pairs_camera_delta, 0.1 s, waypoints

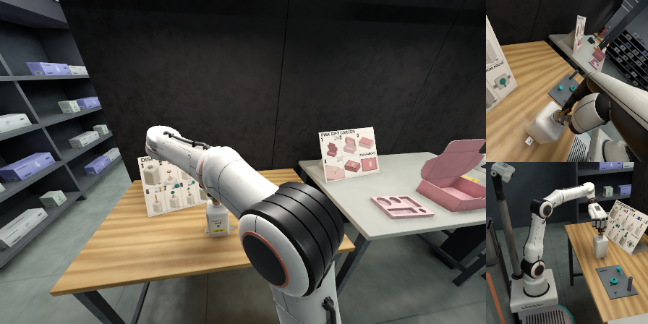R -104 133 649, 2 87 50, 94 -20 29, 0, tips 21 51 176, 23 77 178, 9 64 89, -15 61 79, -31 59 72. Base. Camera 1374, 0 -88 -48

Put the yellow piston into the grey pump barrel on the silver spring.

position x=+0 y=+4 z=+2 rotation rx=+0.1 ry=+0.2 rz=-0.2 grip=+1 thumb thumb_x=+3 thumb_y=+20 thumb_z=-7 index index_x=+4 index_y=-20 index_z=-8 middle middle_x=+0 middle_y=+0 middle_z=+0 ring ring_x=+0 ring_y=+0 ring_z=+0 little little_x=+1 little_y=-1 little_z=+2 | base forward=+0 left=+0 turn_left=+0.0
